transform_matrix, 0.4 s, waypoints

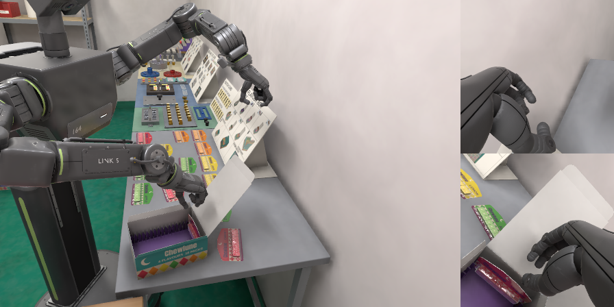R 486 -105 149, 3 6 -100, 69 72 6, 15, tips 13 25 104, 20 53 105, 5 53 105, -9 34 55, -18 33 49. L 582 160 344, 0 0 -100, -100 0 0, 18, tips 14 -18 90, 14 -61 91, 5 -36 62, -8 -33 55, -18 -32 50. Base. Camera 721 -669 643, -21 85 -49, 96 27 6
right matrix: -0.723 0.691 0.025 0.486 0.691 0.720 0.063 -0.105 0.025 0.063 -0.998 0.149; gripper: 0.015; thumb: 0.013 0.025 0.104; index: 0.020 0.053 0.105; middle: 0.005 0.053 0.105; ring: -0.009 0.034 0.055; little: -0.018 0.033 0.049
left matrix: -0.001 -1.000 -0.002 0.582 -1.000 0.001 -0.002 0.160 0.002 0.002 -1.000 0.344; gripper: 0.018; thumb: 0.014 -0.018 0.090; index: 0.014 -0.061 0.091; middle: 0.005 -0.036 0.062; ring: -0.008 -0.033 0.055; little: -0.018 -0.032 0.050
base: 0.000 0.000 0.000

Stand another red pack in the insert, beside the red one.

right matrix: -0.723 0.691 0.025 0.486 0.691 0.720 0.063 -0.104 0.025 0.063 -0.998 0.149; gripper: 0.016; thumb: 0.013 0.025 0.105; index: 0.020 0.054 0.105; little: -0.018 0.033 0.050
left matrix: -0.001 -1.000 -0.002 0.583 -1.000 0.001 -0.003 0.161 0.003 0.002 -1.000 0.344; little: -0.017 -0.032 0.051
base: -0.022 -0.019 0.078
